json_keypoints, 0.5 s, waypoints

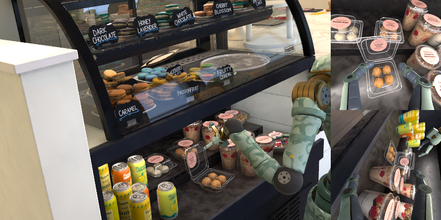R 247 69 654, 49 73 -47, 34 34 88, 83, tips 0 -50 96, 0 49 97. L 415 276 702, 76 -15 -64, -13 -99 9, 39, tips 0 26 97, 0 -24 97. Camera -503 1288 1342, 71 -62 -33, -68 -72 -10
{"right": {"points": [187.7, -18.8, 710.6, 229.4, 51.2, 608.5, 264.2, 86.4, 699.1], "thumb": [0.0, -49.5, 96.4], "index": [0.0, 49.0, 96.9]}, "left": {"points": [324.3, 294.3, 778.2, 411.1, 246.5, 704.5, 418.8, 305.0, 699.3], "thumb": [0.0, 26.1, 96.5], "index": [0.0, -24.1, 96.9]}}

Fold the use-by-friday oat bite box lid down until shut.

{"right": {"points": [187.1, -19.0, 711.6, 228.8, 51.0, 609.5, 263.5, 86.2, 700.1]}, "left": {"points": [415.0, 285.2, 763.5, 506.6, 253.2, 687.7, 509.1, 308.4, 687.4], "thumb": [0.0, 22.9, 96.2], "index": [0.0, -23.2, 96.5]}}
